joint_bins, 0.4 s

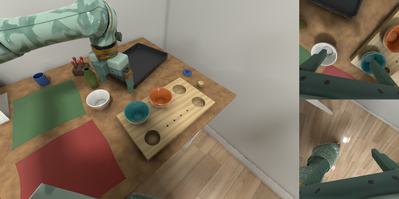R joints 39 142 -28 118 162 -92 25, 312 -477 266, 0 0 -100, 0 -100 0, 110. L joints 105 46 -83 112 134 -119 92, 484 195 130, 0 -1 -100, -26 -97 1, 110. Torso joints 215. Base. Head 11 51. Camera 196 15 441, 61 12 -78, 20 -98 0

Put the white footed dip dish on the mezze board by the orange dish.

128 128 128 128 128 128 128 255 122 171 133 141 128 126 118 255 128 128 128 128 128 128
